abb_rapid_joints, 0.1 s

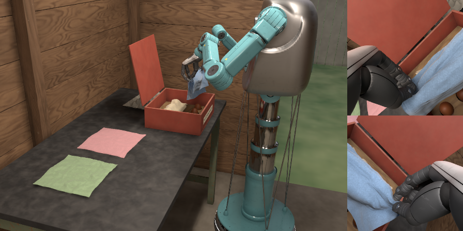R joints 20 13 -35 124 4 -104 35, 397 -107 1081, -7 -1 -100, 100 6 -7, 0, tips 20 42 122, 28 52 124, 7 46 123. L joints 38 28 -57 123 19 -99 59, 398 96 1080, -7 1 -100, -99 7 7, 0, tips 15 -46 121, 21 -50 125, 4 -53 124. Torso joints 500. Base. Camera -45 1777 1618, 28 -88 -39, -95 -31 1
T_ROB_R: MoveAbsJ [20.2,13.3,-34.7,123.9,4.1,-103.7,34.5], vmax, fine, tool0;
T_ROB_R: g_MoveTo 0.0;
T_ROB_R: Set_thumb [20.2,41.6,122.0];
T_ROB_R: Set_index [28.3,51.9,123.7];
T_ROB_R: Set_middle [7.0,45.5,123.1];
T_ROB_L: MoveAbsJ [38.1,27.9,-56.6,122.9,19.4,-98.5,59.1], vmax, fine, tool0;
T_ROB_L: g_MoveTo 0.0;
T_ROB_L: Set_thumb [15.0,-45.8,121.1];
T_ROB_L: Set_index [21.2,-50.2,125.5];
T_ROB_L: Set_middle [3.6,-53.4,124.3];
Set_torso [500.1];
Set_base [0.0,0.0,0.0];

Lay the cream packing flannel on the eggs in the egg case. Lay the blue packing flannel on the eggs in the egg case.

T_ROB_R: MoveAbsJ [19.6,13.4,-35.0,123.8,3.8,-103.1,34.7], vmax, fine, tool0;
T_ROB_R: Set_thumb [19.6,66.8,109.3];
T_ROB_R: Set_index [19.3,37.3,116.3];
T_ROB_R: Set_middle [5.0,38.5,119.0];
T_ROB_L: MoveAbsJ [37.6,28.1,-56.9,122.8,18.9,-98.0,59.3], vmax, fine, tool0;
T_ROB_L: g_MoveTo 0.1;
T_ROB_L: Set_thumb [18.6,-67.8,109.6];
T_ROB_L: Set_index [18.8,-27.4,113.6];
T_ROB_L: Set_middle [4.7,-43.8,119.3];
Set_base [0.0,0.1,0.0];
